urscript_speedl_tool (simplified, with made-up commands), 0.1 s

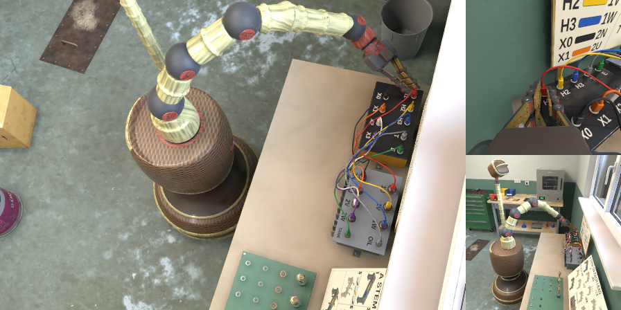R 313 1670 866, 63 48 -61, -70 2 -72, 12. Camera 1788, -15 92 37, 99 17 0

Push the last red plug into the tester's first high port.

speedl(in_tool([0.005, -0.007, 0.002, 0.00, 0.00, 0.00]), a=5)
rq_move(202)
